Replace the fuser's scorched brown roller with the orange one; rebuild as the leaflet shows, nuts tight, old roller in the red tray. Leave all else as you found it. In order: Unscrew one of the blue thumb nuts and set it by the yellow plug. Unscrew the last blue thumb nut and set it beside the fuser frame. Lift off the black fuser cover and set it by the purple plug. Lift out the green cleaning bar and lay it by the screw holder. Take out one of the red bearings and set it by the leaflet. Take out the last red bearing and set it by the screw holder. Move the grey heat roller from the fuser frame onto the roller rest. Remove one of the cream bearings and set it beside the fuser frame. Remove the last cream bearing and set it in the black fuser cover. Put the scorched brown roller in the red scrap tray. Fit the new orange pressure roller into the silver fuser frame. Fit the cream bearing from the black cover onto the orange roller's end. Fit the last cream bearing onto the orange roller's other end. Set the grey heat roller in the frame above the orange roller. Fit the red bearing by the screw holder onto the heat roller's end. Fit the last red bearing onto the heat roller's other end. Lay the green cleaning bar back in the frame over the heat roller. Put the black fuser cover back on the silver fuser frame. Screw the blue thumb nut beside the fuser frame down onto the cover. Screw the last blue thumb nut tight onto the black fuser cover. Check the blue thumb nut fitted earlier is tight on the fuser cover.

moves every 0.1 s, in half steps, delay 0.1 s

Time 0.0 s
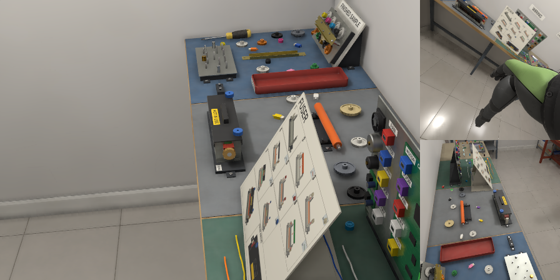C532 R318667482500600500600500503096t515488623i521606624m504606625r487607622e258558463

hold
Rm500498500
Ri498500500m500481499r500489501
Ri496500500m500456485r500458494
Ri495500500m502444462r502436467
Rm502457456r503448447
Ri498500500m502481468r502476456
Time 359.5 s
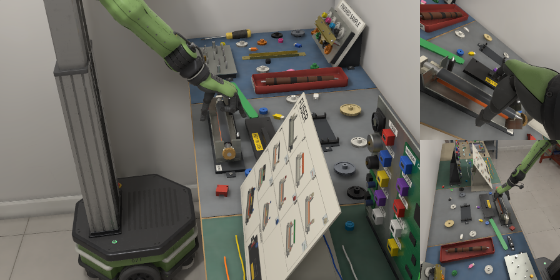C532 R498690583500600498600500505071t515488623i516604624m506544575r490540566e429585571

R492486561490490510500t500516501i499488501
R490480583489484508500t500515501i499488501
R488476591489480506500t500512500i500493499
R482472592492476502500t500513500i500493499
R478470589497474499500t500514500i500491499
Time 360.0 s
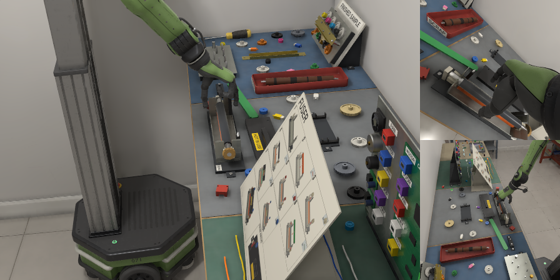C532 R496686599495599489599506516047t515505624i515590626m506544574r490540566e439579571

R480470588502472499500t500511500i500489500
R480468586504470498500t500503500i500488500
R480468586508468498500t500501500i500495500
R480468581512468501500t500501500i500495500
R482472571514472501500t500499500i500499500
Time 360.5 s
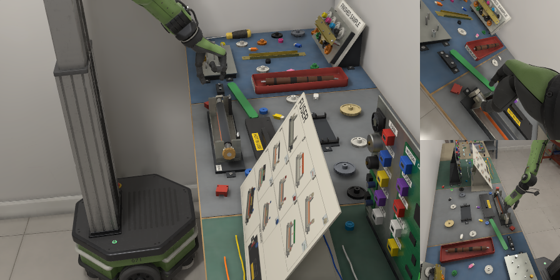C532 R491678623500599490591504542027t515517624i515576625m506544574r490540566e441577572

R485476560517478502500t501504499i501493499m500500499r500500499
R492486536512488501500t500502500i500499500m500500499r500500501
Rt500505499i500495499r500499500
Rt500500501i500502500m500500501r500500501
Rt500499500m500500501
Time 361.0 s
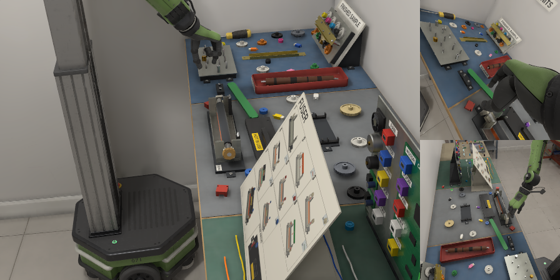C532 R487673635500600500582500557021t515521624i515571625m506544573r490540566e443575572

hold
hold
R498504501
R498514501e503512501
R500528500e503526501
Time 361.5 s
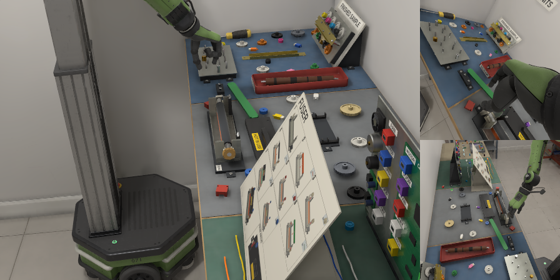C532 R487674635500600500583500556024t515520624i516574625m506544574r490540566e443575572

R503542501e500538500
R501552502e495548498
R501554502e493550499
R500552504500500500500e497546499
R501550506e500544500
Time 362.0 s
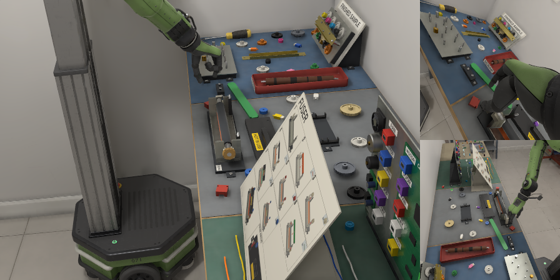C532 R487686635500600500582500557024t515520624i516574625m506544574r490540566e442586572

R503550505e500544500
R505550504e500544500
R505550504e500542500
R503544505e505540502
R503534505e511534503
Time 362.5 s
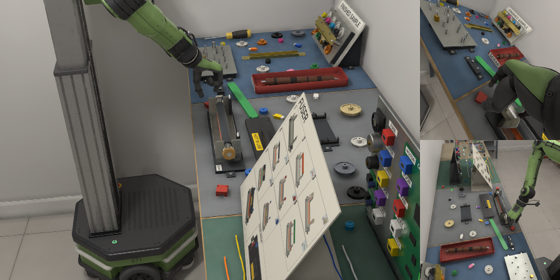C532 R487698635500600501582500557024t515520624i516574625m506544574r490540566e442599572

R502520504e508520502
hold
hold
hold
hold
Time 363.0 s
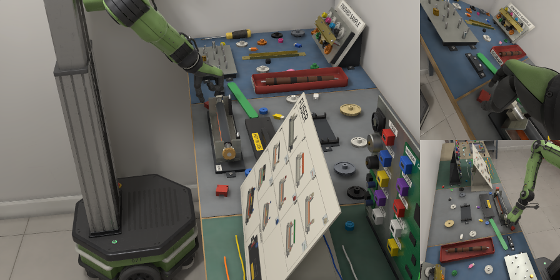C532 R487702635500600500582500557024t515520624i516574625m506544574r490540566e444603573

hold
R500506500
R498518501e500518500
R498530501e503528501
R501530502e503530501
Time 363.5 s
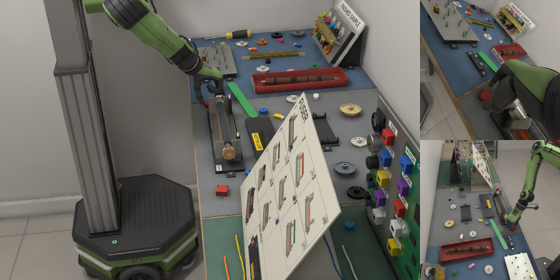C532 R487704635500600500582500557024t515520624i516574625m506544574r490540566e443605572

R501518502e503518501
hold
hold
hold
hold
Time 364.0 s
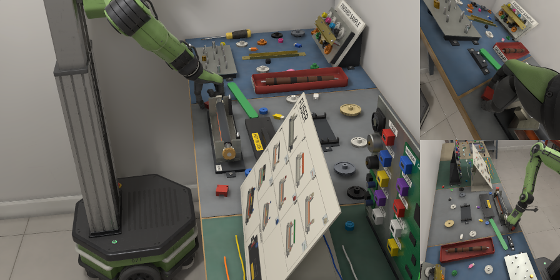C532 R487707636500600500582500557024t515520624i516574625m506544574r490540566e444609573

hold
R496500502502502499500t500504500i499498500
Rt500510500i499490500
Rt500504500i500497500m500500499r500500499
Rm499500500r500500499
Rt500503500i500496500m500500501
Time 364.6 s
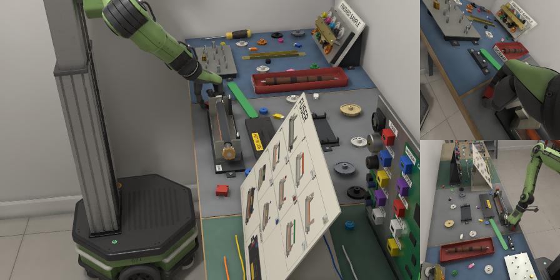C532 R487708636500600501583499556015t515526624i515568625m506543574r490540566e442610572

Rt500503500i500497500m500500501r500500501
Rt500504500r500500501
Rt500502500
Rt501507498i501493498m500500498r500500498
Rt501512497i501487497m500500497r500500497
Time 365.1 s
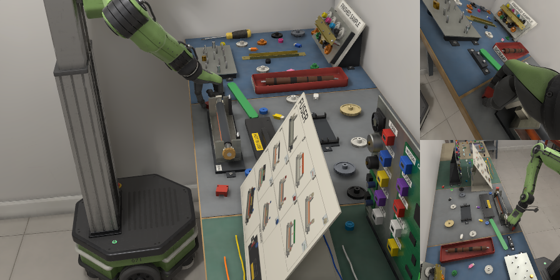C532 R487708636500600501583499556014t515527624i515568625m506543575r490540566e442610572

Rt501513496i502486496m500500497
Rm500500497r500500497
Rt501513497m500500497r500500497
Rm500500497
Rm500500497r500500497
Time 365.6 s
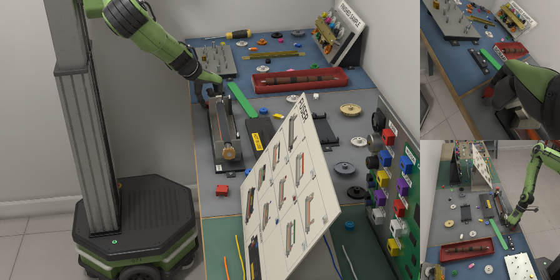C532 R487708636500600501583499556012t515528624i516566625m506544570r490540562e442610572

hold
R500490500t501514496m500500497r500501497e503490501
R500476500e503474501
R500462500m500500497r500501498e503462501
R498450501e505454502
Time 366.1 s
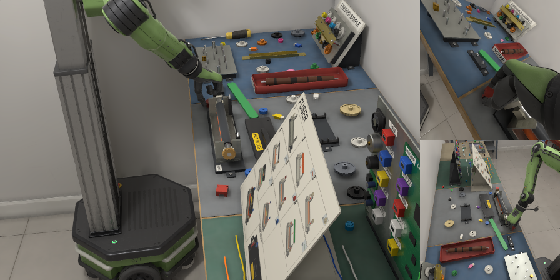C532 R487705636500600501583500556012t515528624i516566625m506544566r490541558e443608572

R498442501m500501498r500501498e511448503
R499446498e508450502
R498448496503500501500e503454501
R497452495e500456500
R497452495e500458500
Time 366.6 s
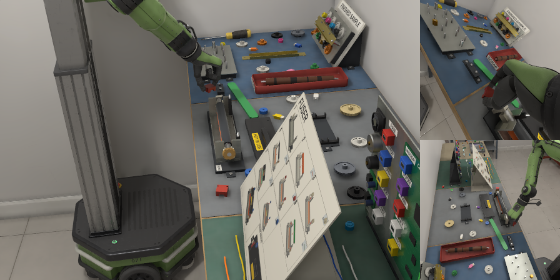C532 R487692636500600500583500555012t515528624i516566625m506545564r490542556e444594573

R497460495e495462498
R498474496e490474499
hold
hold
R501500502
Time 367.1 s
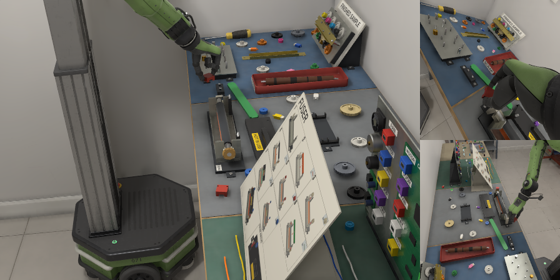C532 R487684636500600501583500556012t515528624i516566625m506545564r490542556e442586572

hold
hold
R508502485496514500500
R515504469494526501500
R518506465496532502500
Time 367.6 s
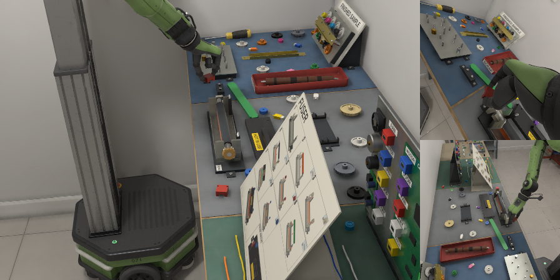C532 R488684633500600499587501550012t515528624i516566625m506545564r490542556e443586572

R518506465498532501500
R516504466500532500500
R516504466502532499500
R516504466501532497500
R514506467501530497500t502513496i501487497m500501499r500501500
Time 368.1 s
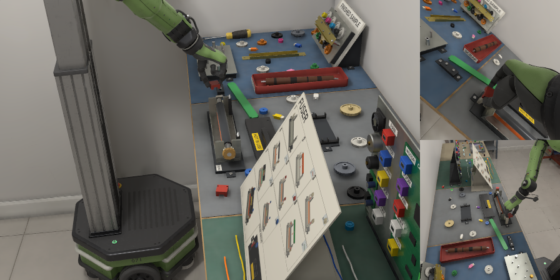C532 R493686624499600499598501522012t515528624i516566625m506545564r490542556e440588572

R513504473500522500500
R509502479500516500500
R506500490
R501500497
hold
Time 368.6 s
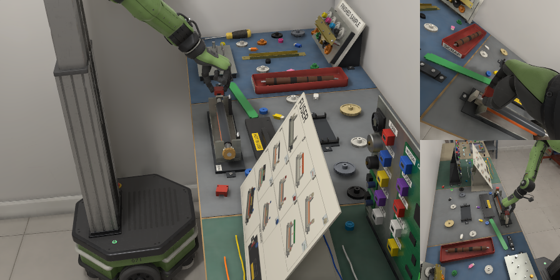C532 R495687619500600500600500506012t516529624i515566625m506545563r490543556e440588572

hold
R500502500500496500500
R500506500500492500500
R500504500500492500500
hold
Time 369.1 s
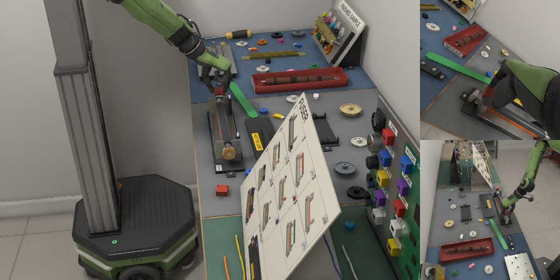C532 R495687618500600500600500509012t516529624i515566625m506545563r490543556e439589571

hold
hold
R500506500
R500512500e496516500
R500514500e497516499
hold
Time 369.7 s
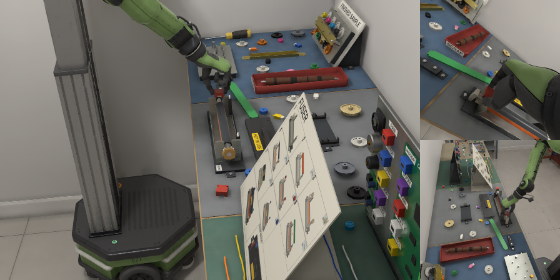C532 R495689618500600500599500511012t516529624i515566625m506545563r490543556e439590571

Rt500512497
hold
hold
R500502500
R500512500e498514501
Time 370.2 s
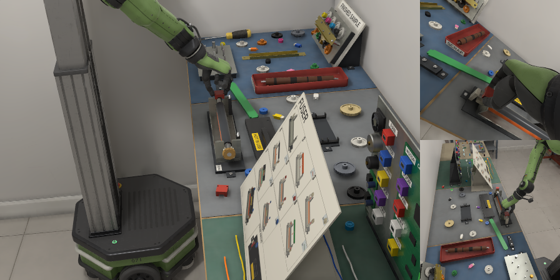C532 R495690618500600500599500511012t515528624i515566625m506545563r490543556e439591571

R501524502e497526499
R501526502e500530500
R501518502e500518500
hold
R500500500
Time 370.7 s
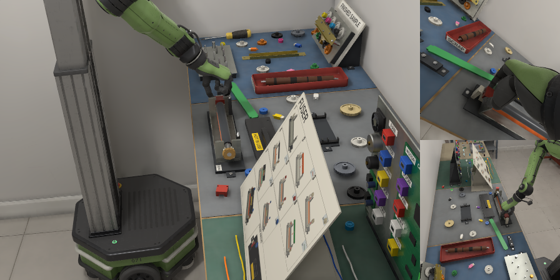C532 R495695618500600500599500511012t515528624i515566625m506545563r490543556e439596571

hold
hold
Rt501509498i502490498
Rt500503499i500497499
Rt500499500i500501500
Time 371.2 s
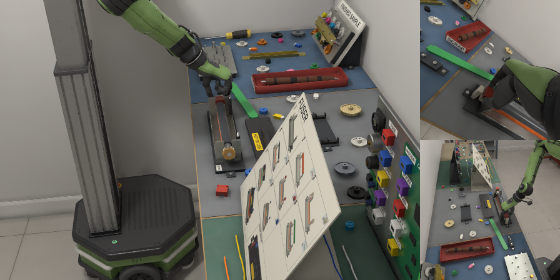C532 R495695618500600500599500511013t515528624i515566625m506545562r490543556e439596572

Rt500498500i500502500
Rt500497500i500503500
Rt500496500i500504500m500500501
Rt500495500i500504500m500499505r500498505
Rm500499506r500497506
Rm500500506r500498507
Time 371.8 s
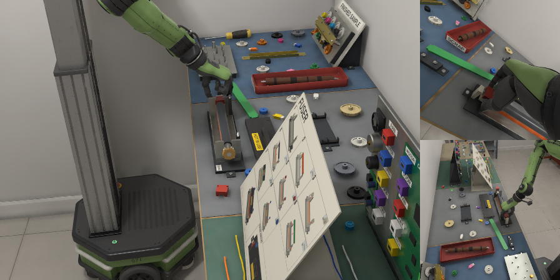C532 R495695618500600500599500511020t515523624i515571625m506545564r490543556e439596572

Rm500500506r500499506
Rm500499505
Rm500499504
Rr500500501
hold
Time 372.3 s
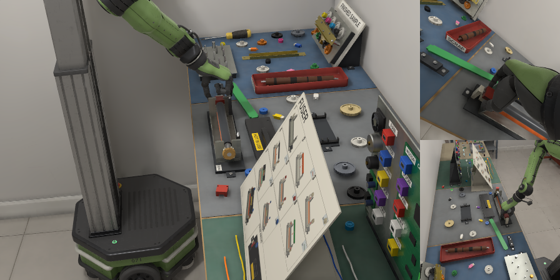C532 R495695618500600500599500511022t515521624i515573625m506544573r490540565e439596572

Rm500500501
R500498500
R500488500e495492498
R500472500e495476498
R498460501e497462499
R498458501e497460499
R500468500e497468499
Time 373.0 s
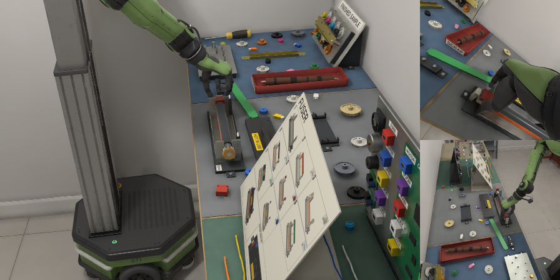C532 R495689618500600500599500511022t515521624i515573625m506543574r490540566e439591571

R500484500e497486499
hold
hold
R512496496502502499500t500499500i500501500
R523496488503502496500
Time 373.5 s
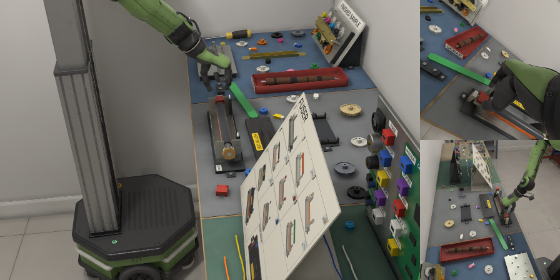C532 R495685618500600500599500511022t515521624i515573625m506543574r490540566e439587571

R534506461502502499500
R539518433502504499500
R537524414502506499500
R534522404503508501500
R528516401503508501500
